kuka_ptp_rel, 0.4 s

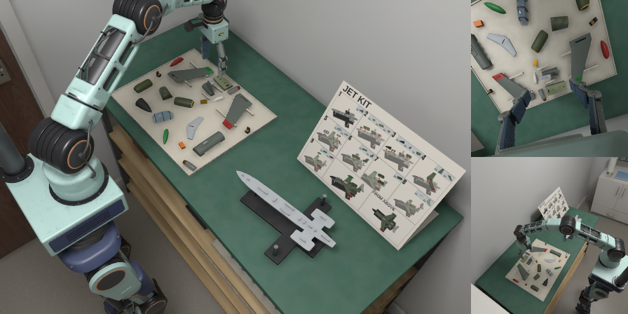R joints -21 58 0 58 1 65 26, 633 235 136, -3 1 -100, 10 99 1, 95. Torso joints 455. Base. Camera -70 -756 1203, 38 47 -80, 78 -63 0

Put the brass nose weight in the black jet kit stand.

PTP_REL {A1 0.42, A2 -2.99, A3 -1.26, A4 17.94, A5 6.70, A6 -11.75, A7 13.35}
GRIP(33.1)
